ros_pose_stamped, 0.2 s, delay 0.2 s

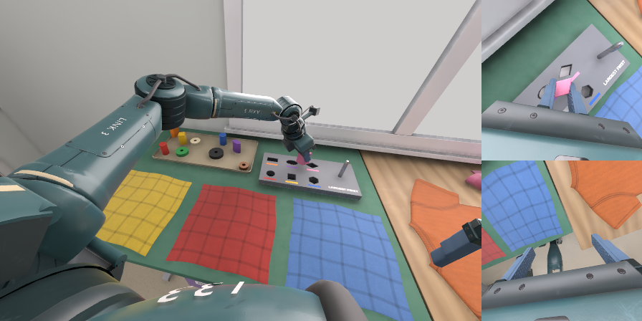R 328 -257 965, 0 0 -100, 0 -100 0, 110. L 630 30 858, 35 -36 -87, -72 -69 0, 23. Base. Head 24 41. Camera 106 35 1253, 69 31 -66, 41 -91 0
right_pose: {position: {x: 0.3281, y: -0.2567, z: 0.9652}, orientation: {x: 1.000, y: 0.000, z: 0.000, w: 0.000}}
right_gripper: {position: 0.1100}
left_pose: {position: {x: 0.6304, y: 0.0303, z: 0.8583}, orientation: {x: 0.888, y: -0.380, z: 0.237, w: 0.100}}
left_gripper: {position: 0.0226}
base: {forward: 0.0000, left: 0.0000, turn_left: 0.000}
head: {pan: 0.421, tilt: 0.720}

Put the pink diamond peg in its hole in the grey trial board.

left_pose: {position: {x: 0.6490, y: 0.0023, z: 0.8506}, orientation: {x: 0.886, y: -0.385, z: 0.237, w: 0.101}}
left_gripper: {position: 0.0000}
